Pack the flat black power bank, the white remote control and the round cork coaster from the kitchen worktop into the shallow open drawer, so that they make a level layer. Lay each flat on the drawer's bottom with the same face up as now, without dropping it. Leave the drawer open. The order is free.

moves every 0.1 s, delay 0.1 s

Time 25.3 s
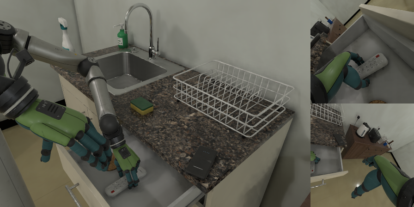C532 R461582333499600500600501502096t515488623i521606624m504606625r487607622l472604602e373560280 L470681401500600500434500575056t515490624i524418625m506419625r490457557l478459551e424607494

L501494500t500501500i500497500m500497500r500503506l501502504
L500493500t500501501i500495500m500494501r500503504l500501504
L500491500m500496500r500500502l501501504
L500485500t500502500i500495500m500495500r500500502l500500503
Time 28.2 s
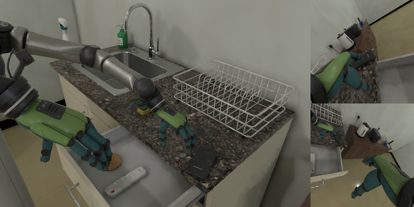C532 R461582333499600500600501502096t515488623i521606624m504606625r487607622l472604602e373560280 L517637401514597482414521548082t519500625i524402625m507404625r490460566l478461559e433590485

Lt539423460i503464475m498451480r491422546l488457544
Lt503426454i502476481m498468484r493402516l478424524
Lt484451468i501488489m499485489r496423484l483426496
Lt482476484i500495495m500492493r500466480
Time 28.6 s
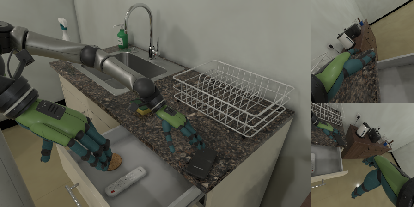C532 R461582333499600500600501502096t515488623i521606624m504606625r487607622l472604602e373560280 L517638401514597482414521548048t576421590i527361601m505354610r482391620l465422606e433590485

Lm500494494r500489490l500486488
L500501500t494497500i500499499r500496496l501496495
L500509499t496498500
L501518497t497499501m500501500r500499499
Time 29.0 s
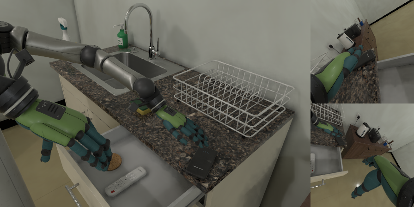C532 R461582333499600500600501502096t515488623i521606624m504606625r487607622l472604602e373560280 L517638401514597482414521548030t558397574i527356597m505348605r482356599l459379587e433590485

L502525496t499500500m500501500
L502527497m500496495
L501523498e498507493
L500518499
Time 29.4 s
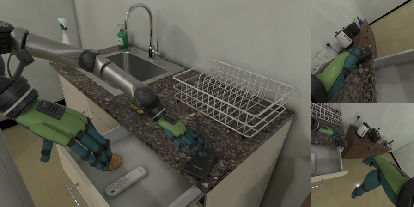C532 R461582333499600500600501502096t515488623i521606624m504606625r487607622l472604602e373560280 L517647399513597482414520548027t555396575i527356597m505352609r482355598l460377585e432595481

L500513499
L499512500m500501500
L494508507m500498498
L488505515m500499498
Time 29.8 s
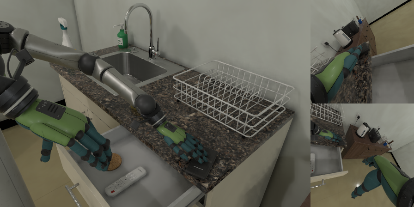C532 R460582333499600500600501502096t515488623i521606624m504606625r487607622l472604602e373560280 L517653399514597482415521548030t555397575i527356597m505348603r482355598l460377585e431597479

L482504522m499499498
L478503525m499500499
L477503527
L477502527m499500499
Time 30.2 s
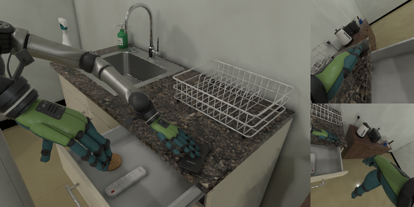C532 R461582333499600500600501502096t515488623i521606624m504606625r487607622l472604602e373560280 L510654407515597482415522548030t555397575i527356597m505346601r482355597l460377585e429599492

L481497523m499500498
L487492515m498501499
L500485505502500502500m499500498
L513479496504500503500m500498497e513479489
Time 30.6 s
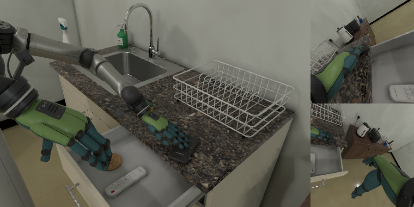C532 R461582333499600500600501502096t515488623i521606624m504606625r487607622l472604602e373560280 L503652416514597482415521547029t555397575i527356597m504348604r482355597l460377585e425600504

L525478489506500505500
L534477486508500507500
L535477484508500506500
L531479485507500505500
